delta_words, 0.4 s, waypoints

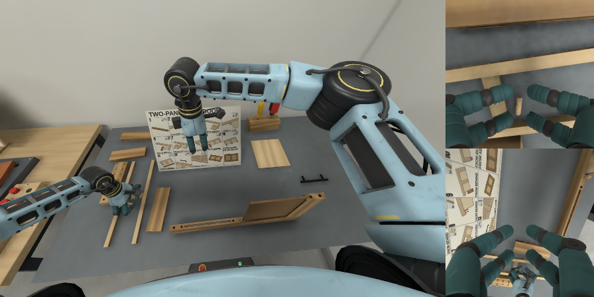R -81 375 315, 0 100 0, 27 0 -96, 15, tips 19 -15 131, 19 16 131, -19 16 131, -19 -15 131. L -384 646 218, 5 100 0, -6 0 -100, 13, tips 19 15 109, 19 -15 109, -19 -15 109, -19 15 109. Base. Camera 668, 0 78 63, 100 0 0

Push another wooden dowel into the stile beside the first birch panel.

R right 1t500500500i500500500m500500500r500500500 L down 10 near 1 ccw 2 close 1t500500500i500500500m500500500r500500500 B501501500
